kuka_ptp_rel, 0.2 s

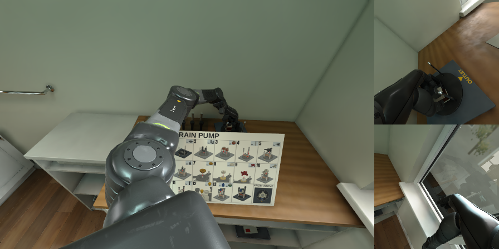R joints 107 49 -65 108 -100 103 -125, 443 -211 1308, 0 0 -100, 100 0 0, 96, tips 15 -12 123, 21 106 124, 4 106 125, -13 107 122, -28 104 102. L joints 72 58 -97 35 140 -48 -68, 532 573 904, 1 -1 -100, -92 39 -1, 15, tips 15 -26 124, 15 -66 125, 7 -45 63, -10 -43 56, -22 -42 51. Torso joints 383. Base. Head 65 41. Camera 28 78 1484, 32 69 -65, 91 -42 0

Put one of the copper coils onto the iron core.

L: GRIP(0.9)
L: SET_thumb({thumb_x -1.8, thumb_y 18.7, thumb_z 5.0})
L: SET_index({index_x -1.1, index_y -17.5, index_z 5.0})
